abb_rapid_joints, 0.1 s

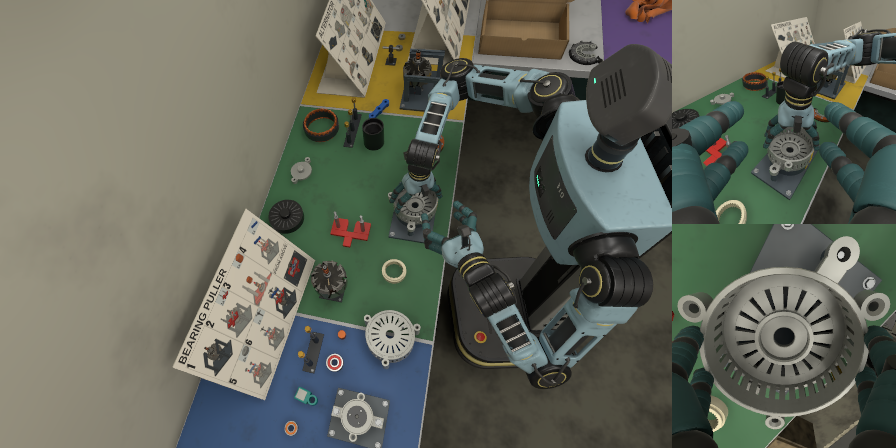R joints 62 47 -71 121 -109 98 51, 396 -151 92, 2 -2 -100, -95 -31 -1, 112, tips 20 -68 129, 19 68 130, -19 68 129, -19 -68 129. L joints 13 23 0 144 -98 79 -105, 368 49 331, 28 -93 -24, -95 -30 5, 61, tips 19 39 131, 19 -39 131, -19 -39 131, -19 39 131. Torso joints 707. Base. Camera 512 510 1198, 10 -47 -88, -99 1 -12
T_ROB_R: MoveAbsJ [61.8,47.3,-71.3,120.5,-109.2,97.6,50.7], vmax, fine, tool0;
T_ROB_R: g_MoveTo 111.7;
T_ROB_R: Set_thumb [19.6,-67.9,129.3];
T_ROB_R: Set_index [18.6,67.8,129.5];
T_ROB_R: Set_middle [-18.6,68.3,129.5];
T_ROB_R: Set_ring [-18.6,-68.0,129.5];
T_ROB_L: MoveAbsJ [12.7,22.5,0.2,144.1,-97.7,78.6,-104.8], vmax, fine, tool0;
T_ROB_L: g_MoveTo 60.9;
T_ROB_L: Set_thumb [18.6,38.5,130.9];
T_ROB_L: Set_index [18.6,-38.6,130.9];
T_ROB_L: Set_middle [-18.6,-38.6,130.9];
T_ROB_L: Set_ring [-18.6,38.6,130.9];
Set_torso [707.0];
Set_base [0.0,0.0,0.0];

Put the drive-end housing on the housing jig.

T_ROB_R: MoveAbsJ [61.2,47.1,-71.9,120.2,-110.1,96.8,50.5], vmax, fine, tool0;
T_ROB_R: g_MoveTo 104.6;
T_ROB_R: Set_thumb [16.6,-25.9,134.3];
T_ROB_R: Set_index [21.6,7.7,129.5];
T_ROB_R: Set_middle [-15.6,3.3,128.5];
T_ROB_R: Set_ring [-15.6,-10.0,130.5];
T_ROB_L: MoveAbsJ [12.7,22.5,0.4,144.1,-97.6,78.6,-104.8], vmax, fine, tool0;
T_ROB_L: Set_thumb [18.6,38.8,130.9];
T_ROB_L: Set_index [18.6,-38.9,130.9];
T_ROB_L: Set_middle [-18.6,-38.9,130.9];
T_ROB_L: Set_ring [-18.6,38.9,130.9];
Set_base [0.0,0.1,0.0];
